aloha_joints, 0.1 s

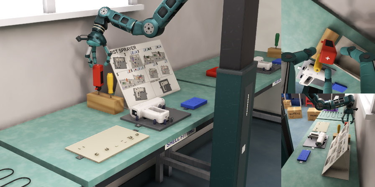R joints -3 32 75 38 -96 108, 564 91 236, 1 -2 -100, -13 -99 2, 66, tips 0 -41 153, 36 21 152, -36 21 152. Torso joints 820. Base. Camera -594 1587 674, 49 -82 -30, -86 -52 0
[-0.054, 0.564, 1.305, 0.670, -1.678, 1.888, 0.45, 0.000, -0.041, 0.153, 0.036, 0.021, 0.152, -0.036, 0.021, 0.152, 0.820, 0.000, 0.000, 0.000]

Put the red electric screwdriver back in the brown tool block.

[-0.055, 0.582, 1.359, 0.676, -1.739, 1.937, 0.45, 0.000, -0.041, 0.153, 0.036, 0.021, 0.152, -0.036, 0.021, 0.152, 0.820, 0.000, 0.000, 0.000]
